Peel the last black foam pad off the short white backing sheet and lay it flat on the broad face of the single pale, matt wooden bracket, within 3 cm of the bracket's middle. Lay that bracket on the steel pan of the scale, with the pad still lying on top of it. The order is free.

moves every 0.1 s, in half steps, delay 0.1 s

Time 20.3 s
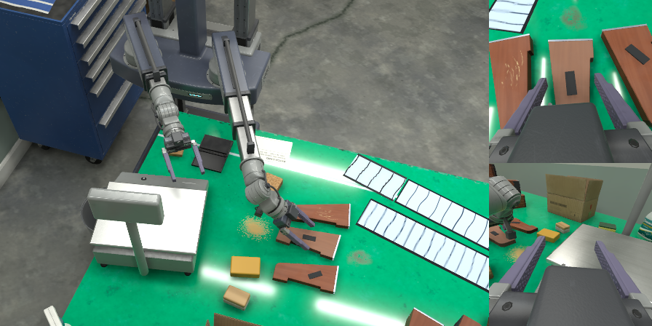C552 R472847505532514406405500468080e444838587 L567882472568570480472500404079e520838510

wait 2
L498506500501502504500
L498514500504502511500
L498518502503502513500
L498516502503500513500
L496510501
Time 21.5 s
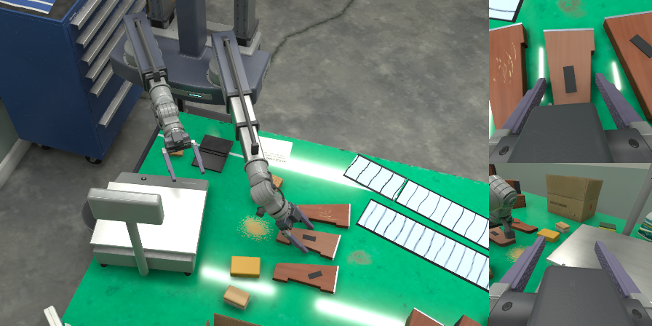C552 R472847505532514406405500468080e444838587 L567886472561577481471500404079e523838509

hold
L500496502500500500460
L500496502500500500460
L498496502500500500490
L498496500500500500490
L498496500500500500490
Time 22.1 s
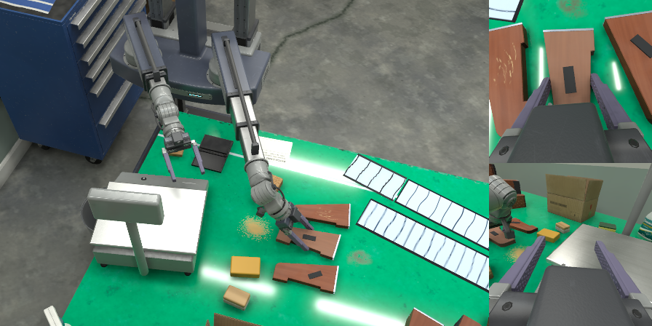C552 R472847505532514406405500468080e444838587 L567886472561577481471500404063e524838509

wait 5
R498494502 L500494502
R498484502e500486500 L500484502e500486500
R500470500e500472500 L500468502e500472500
R500454500e500460500 L498452500e498460502
R500442502e500454500 L498440500e493454503
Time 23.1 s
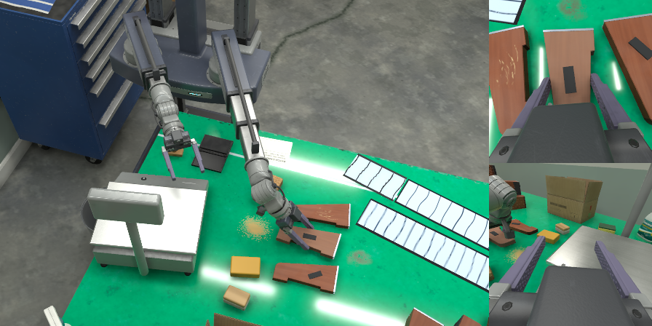C552 R472844504532514406405500468080e444833587 L567883472561577481471500404063e524833509

R498436502e500452502 L498434500e491452504
R498440502e500452502 L498436502e493452505
R498442500e500452500 L498440502e495452503
R498446502e500454500 L498442502e498454502
R500446502e500454500 L500442500e500454502
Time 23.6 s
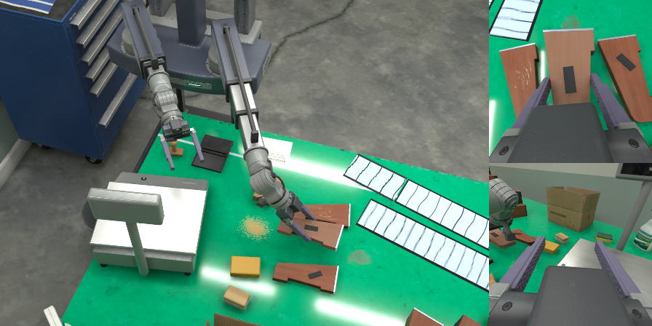C552 R472831505532512406405500468080e444823587 L567870472563575481471500404063e523823509

R500446502e500452500 L500442500e500452502
R500448500e500454500 L500444502e500454502
R498452500e500454500 L498448502e500454500
R498460502e500454498 L498456502e504454499
R498474502e500470500 L498472500e504470499
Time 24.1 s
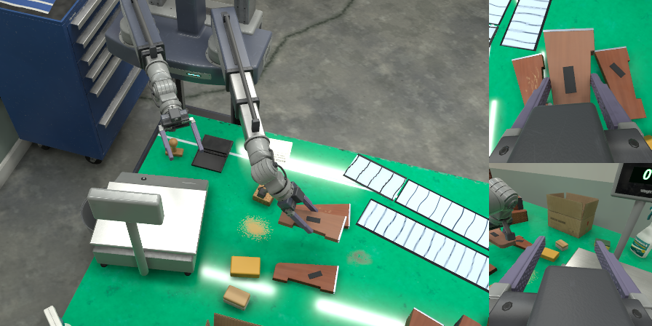C552 R472819504532513406405500468080e444811587 L567858472562576481471500404063e523811509

hold
hold
L500498502
hold
hold
R476506497504504501500 L471496502500502498500
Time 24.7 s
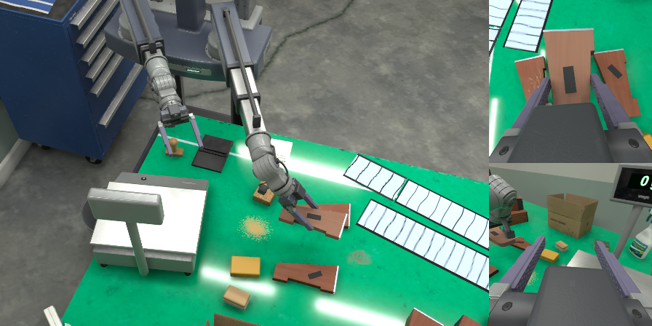C552 R472816505532514406405500468080e444807587 L567855472561577481471500404063e524807508

R450516493508508502500 L440496506500504498500
R426524490512512503500 L409496507500506500500
R413528488513514505500 L398496509500506500500
R407532486515516505500 L390498507500506500500
R405534486516518503500 L388498509500506500500
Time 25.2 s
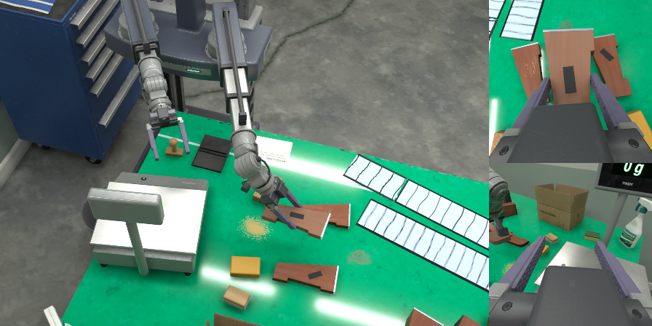C552 R459821503525521406403500475080e437807586 L551855473561576479468500405063e511807511

R402534487518518502500 L388498509500506500500
R402534491518518504500 L390498509500508500500
R402536498518518504500 L390498507500508500500
R403536502518518502500 L388498507500506500500
R404534508518518500500 L388498507500506500500
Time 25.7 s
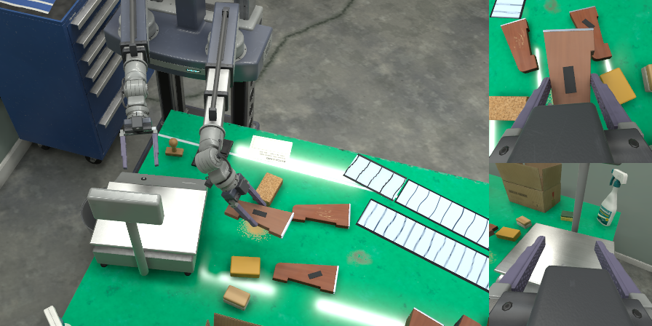C552 R435829500510536407401500489080e426807583 L523855475560576476462500408063e488807515

R405534514518518500500 L388498509500506500500
R406534521518518502500 L388498509500506502500
R409534526518516500500 L390498507500506502500
R409534532518516500500 L392498508500508500500
R410534536518518500500 L390498509500508500500
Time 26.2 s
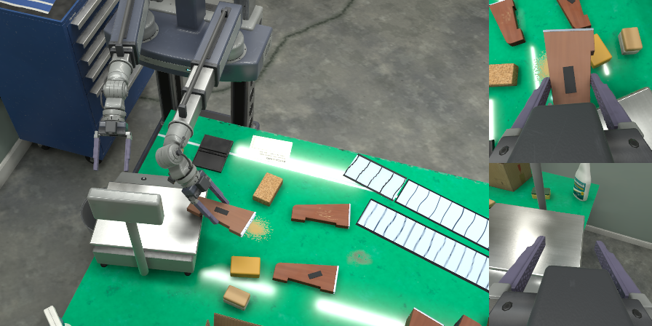C552 R411838503497550413400500504080e415807583 L495855476558576472457500410063e465807518

R414532537518518500500 L388498509500506500500
R421528534517516497500 L392498508500506500500
R430526530515514497500 L392500506500506500500
R439522526513512499500 L396500507500506500500
R453516521511510498500 L407498507500506500500
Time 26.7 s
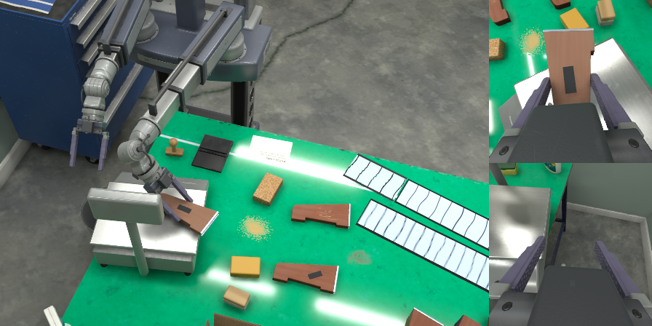C552 R391846512486563423402500518080e403807585 L467855478557576469452500412063e442807520

R464512517508508500500 L417498507500506500500
R479506510504504499500 L435498507
L452498504500502502500
R500498502 L473498502
hold
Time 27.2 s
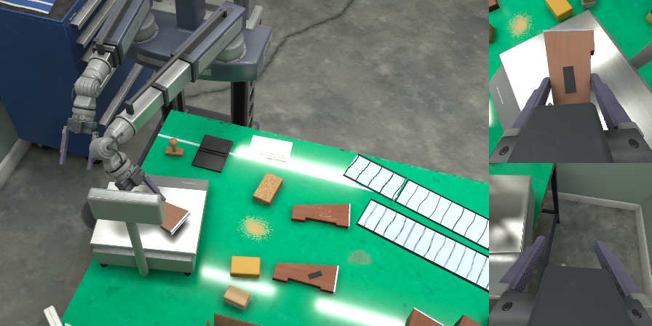C552 R382849515483567428403500523080e399807585 L448855480555576467449500414063e426807522

L500498500
hold
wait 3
L502498500
hold
hold
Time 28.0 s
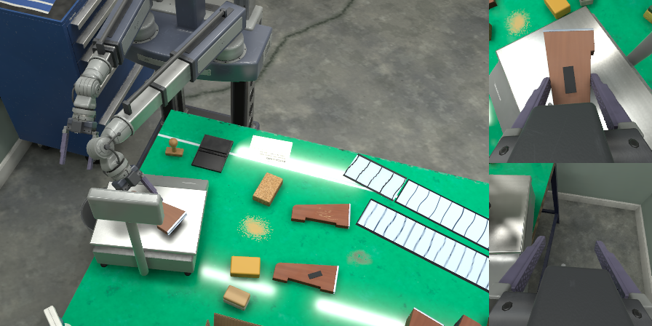C552 R383849515483567428403500523080e399807585 L446855479555577467449500414063e425807522

hold
R502502500 L502502500
R502514500e500516500 L502512500e500516502
R500526500e500528500 L500524502e500528502
R500528500e500532500 L500528502e500532502
R500518500e500520500 L500518500e500520500
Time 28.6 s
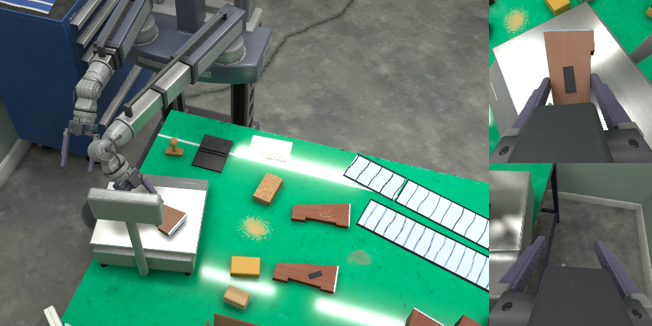C552 R383853515483567428403500523080e399810585 L446859480555577467448500414063e425810522

hold
hold
L500500500500500500517
hold
hold
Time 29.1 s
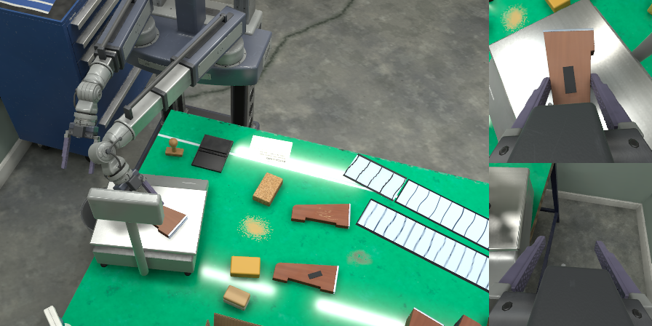C552 R383854515483567428403500523080e399812585 L446860480555577467449500414064e425812522

hold
hold
L499488504497500493500
L495474505491500486500
L494462507486502479500
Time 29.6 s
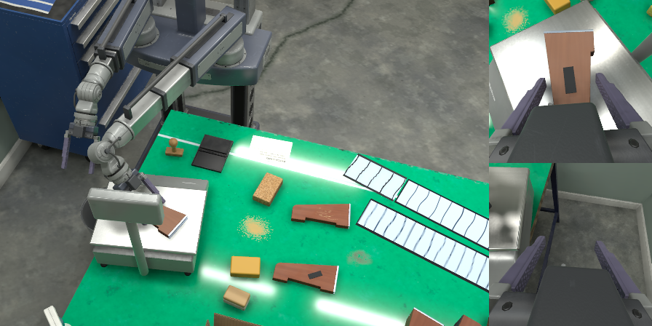C552 R383854515483567428403500523080e399812585 L446859480557575466448500414080e425812522

L496454509485502476500
L518454520487504477500
L544460534488506481500
L570470546491510486500
L582480548494512491500
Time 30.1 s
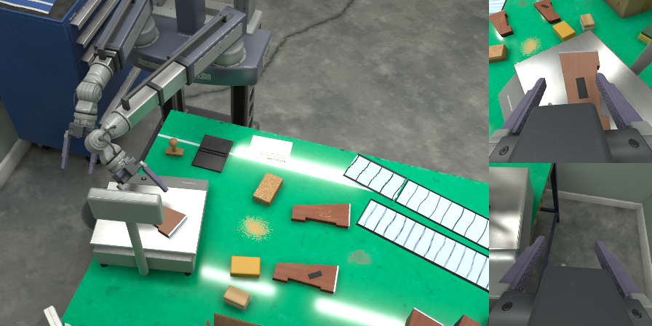C552 R383854515483567428403500523080e399812585 L451849485568559456445500416080e422812531

L580486546497512495500
L571490542497510495500
L560492535498508498500
L547494528498506498500
L529494516498504498500
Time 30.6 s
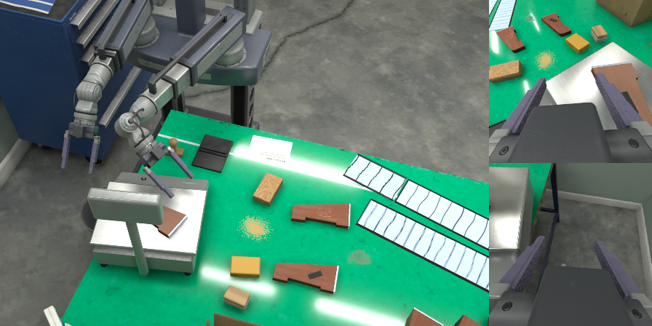C552 R383854515483567428403500523080e399812585 L469847495565555448438500422080e440812548

L513496507
hold
L500500500500500500500
hold
hold
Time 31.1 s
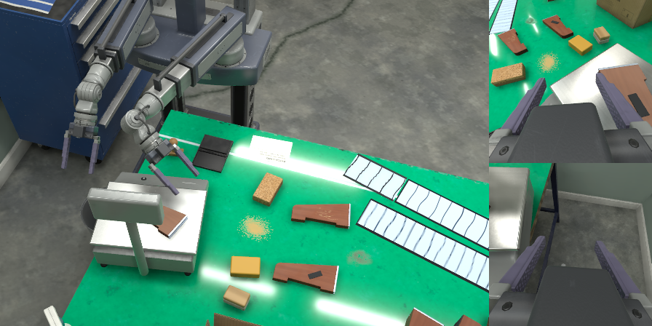C552 R383854515483567428403500523080e399812585 L471846497565554447437500422080e444812551

hold
hold
hold
hold
hold
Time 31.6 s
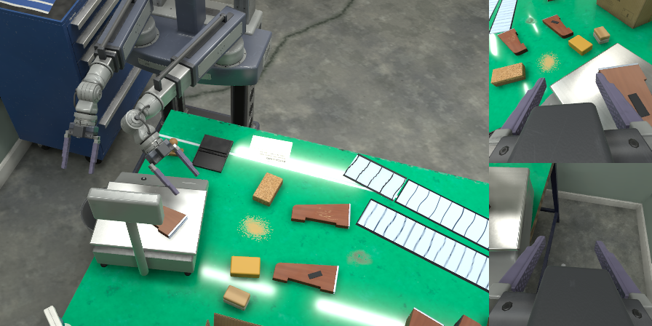C552 R383854515483567428403500523080e399812585 L471846497565554447437500422080e444812551

done
